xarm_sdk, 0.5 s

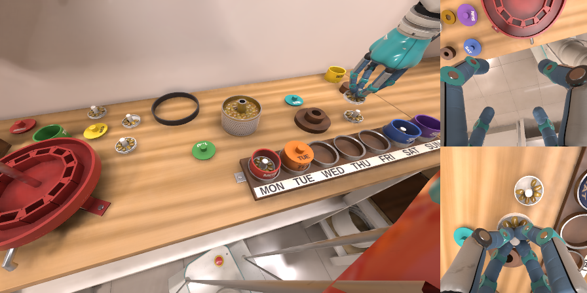R 275 -515 96, 12 -8 -99, -62 77 -13, 6, tips 0 -8 123, 10 0 123, 0 12 124, -9 0 123. L 314 277 266, 0 -1 -100, 25 -97 0, 76, tips 0 45 123, 45 0 123, 0 -45 123, -45 0 123. Base. Head -30 52. Camera 141 -38 314, 54 -31 -78, -50 -87 0
right.set_servo_cartesian([275.3, -514.7, 96.1, -172.4, 2.5, -140.8])
right.set_gripper_position(43)
right.move_thumb(0.0, -8.3, 123.1)
right.move_index(10.5, 0.0, 123.0)
right.move_middle(0.0, 11.5, 123.8)
right.move_ring(-9.2, 0.0, 122.9)
left.set_servo_cartesian([313.9, 276.6, 265.6, 179.7, 0.3, 14.8])
left.set_gripper_position(512)
left.move_thumb(0.0, 44.8, 122.9)
left.move_index(44.6, 0.0, 123.2)
left.move_middle(0.0, -44.6, 123.3)
left.move_ring(-44.6, 0.0, 123.2)
base.move(0.0, 0.0, 0.0)
head.move(-29.7, 51.7)

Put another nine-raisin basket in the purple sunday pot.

right.set_servo_cartesian([177.2, -590.3, 97.9, -172.4, 2.2, -147.8])
right.set_gripper_position(0)
right.move_thumb(0.0, 3.5, 115.9)
right.move_index(-5.8, 0.0, 112.9)
right.move_middle(0.0, -7.2, 113.0)
right.move_ring(5.8, 0.0, 113.8)
left.set_servo_cartesian([314.1, 276.8, 265.6, 179.7, 0.3, 14.8])
left.set_gripper_position(514)
left.move_thumb(0.0, 45.0, 122.9)
left.move_index(44.4, 0.0, 123.4)
left.move_middle(0.0, -44.3, 123.4)
left.move_ring(-44.4, 0.0, 123.4)
base.move(-0.1, 0.0, 0.0)
